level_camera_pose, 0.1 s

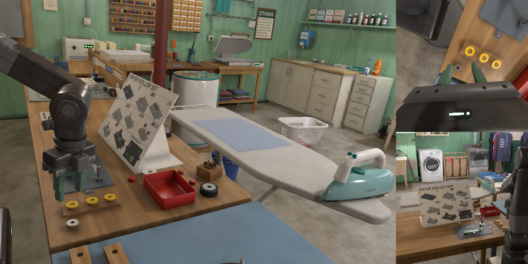R -278 414 657, -10 99 7, 50 -1 87, 46. Base. Camera 501, 3 34 94, 100 -9 0
R430604414490599507550499587046 B500500500

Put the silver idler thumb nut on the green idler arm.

R433608408498600501543500590046
